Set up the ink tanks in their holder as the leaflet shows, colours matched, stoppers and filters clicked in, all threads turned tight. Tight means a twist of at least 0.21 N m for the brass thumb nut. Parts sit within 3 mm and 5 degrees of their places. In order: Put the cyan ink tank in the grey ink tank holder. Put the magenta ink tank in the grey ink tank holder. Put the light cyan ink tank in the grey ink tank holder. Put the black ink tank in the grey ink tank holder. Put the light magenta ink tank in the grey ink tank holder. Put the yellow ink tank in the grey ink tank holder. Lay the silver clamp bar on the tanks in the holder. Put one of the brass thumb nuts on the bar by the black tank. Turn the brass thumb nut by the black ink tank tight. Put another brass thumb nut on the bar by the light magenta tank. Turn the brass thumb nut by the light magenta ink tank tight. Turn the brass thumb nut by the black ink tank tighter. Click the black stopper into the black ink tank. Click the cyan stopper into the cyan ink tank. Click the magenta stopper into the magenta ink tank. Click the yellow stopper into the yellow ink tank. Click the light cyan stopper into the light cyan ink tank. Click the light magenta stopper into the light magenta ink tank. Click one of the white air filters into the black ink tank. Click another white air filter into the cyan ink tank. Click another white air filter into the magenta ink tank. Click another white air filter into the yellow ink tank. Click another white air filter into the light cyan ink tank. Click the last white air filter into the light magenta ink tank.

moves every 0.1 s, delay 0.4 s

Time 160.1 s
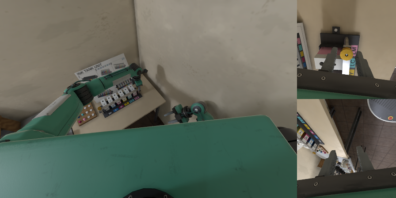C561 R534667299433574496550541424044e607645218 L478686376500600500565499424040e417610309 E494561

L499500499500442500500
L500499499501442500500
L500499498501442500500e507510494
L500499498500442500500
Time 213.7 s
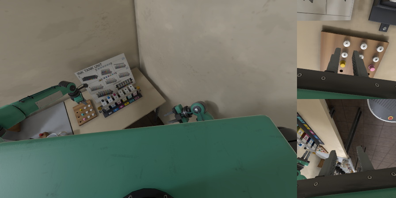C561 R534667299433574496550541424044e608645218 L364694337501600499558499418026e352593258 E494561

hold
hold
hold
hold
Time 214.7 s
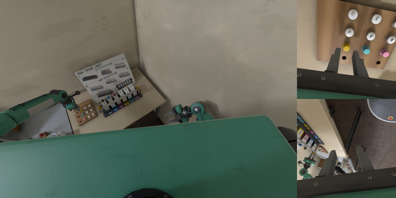C561 R534667299433574496550541424044e608645219 L354699329501600499557499418026e351593253 E494561

L501504500
L501509500
L501511500e504504506
L500511499
L501510499
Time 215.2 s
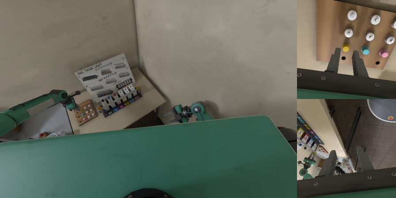C561 R534667299433574496550541424044e608645219 L354699329501600500557499418026e351594253 E494561

L501508499
hold
hold
hold
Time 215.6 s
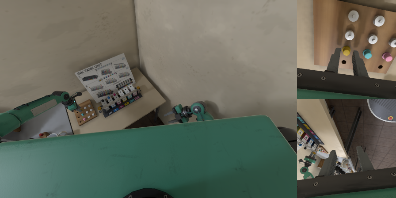C561 R534667299433574496550541424044e608645219 L354705330501600499557499418026e353596255 E494561

L501499499501500500474
hold
hold
hold
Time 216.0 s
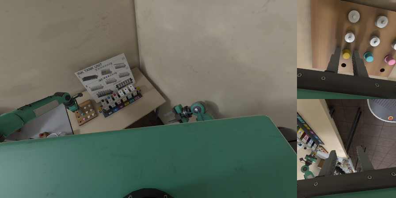C561 R534667299433574496550541424044e608645219 L354706330501600499557499418026e353597255 E494561

L501493500
L502484501
L510477507
L523474517
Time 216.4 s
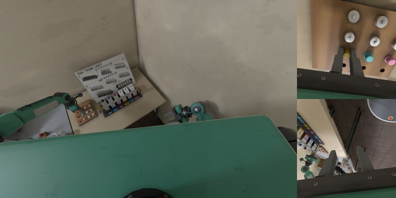C561 R534667299433574496550541424044e608645219 L354706330501600500557500418014e353597255 E494561

L537473526
L546473531
L551474533
L554476532500500501500e515502532
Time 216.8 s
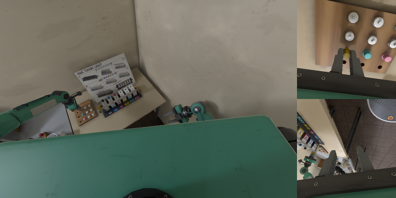C561 R534667299433574496550541424044e608645219 L357700332501600500558500418014e352594256 E494561

L556479528
L559480526
L559483524
L560486522
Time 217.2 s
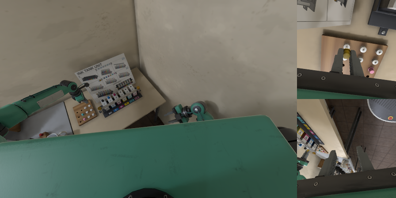C561 R534667299433574496550541424044e608645218 L377689346501600500557499418014e357595266 E494561

L562488519e528506533
L565491516e530506532
L562495513501500500500e532508530
L557499509
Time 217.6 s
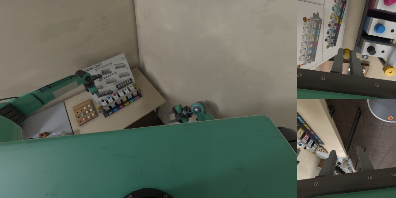C561 R534667299433574496550541424044e608645218 L402681358501600500557499418014e366598280 E494561

L542504506
L524512503
L509513500
hold
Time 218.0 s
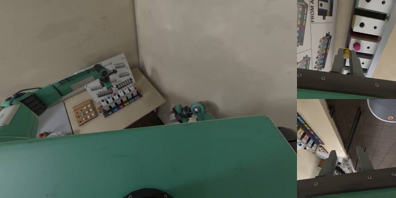C561 R534667299433574496550541424044e607645218 L429679365501600500558500418014e379601293 E494561

hold
hold
L500500499
L500501499
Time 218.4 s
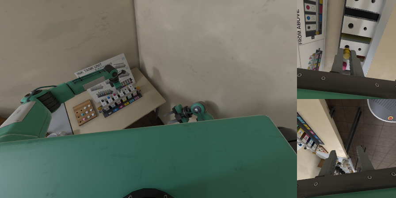C561 R534667299433574496550541424044e607645218 L438683367501600500558500418014e384604295 E494561

L500503499
L500504499
L500505498
L500505499
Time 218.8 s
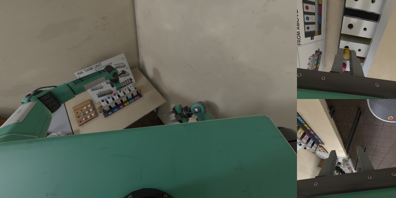C561 R534667299433574496550541424044e608645218 L438683367501600500558500418014e384604295 E494561

L500504499
L501504499
L501505499
L500505499
